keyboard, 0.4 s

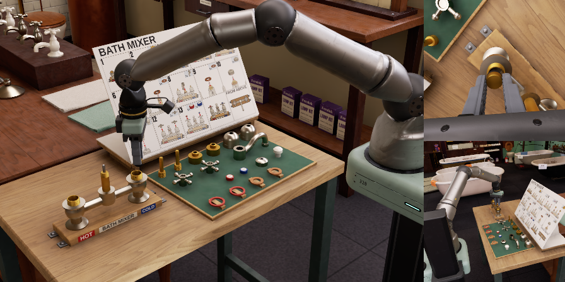R -197 717 1278, 1 100 1, -1 1 -100, 20. Base. Camera 1680, -1 47 89, 100 1 0

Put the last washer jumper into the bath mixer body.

> a5 f12 s1 x20
